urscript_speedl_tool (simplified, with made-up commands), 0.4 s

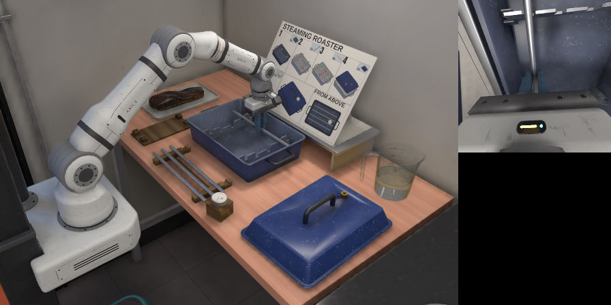R 96 863 1384, -1 100 0, -80 -1 -61, 11. Base. Camera 1781, -1 57 82, 100 2 0

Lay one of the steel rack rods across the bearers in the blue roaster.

speedl(in_tool([0.000, 0.001, 0.016, 0.00, 0.00, 0.00]), a=5)
rq_move(255)
set_base([0.000, 0.000, 0.000])
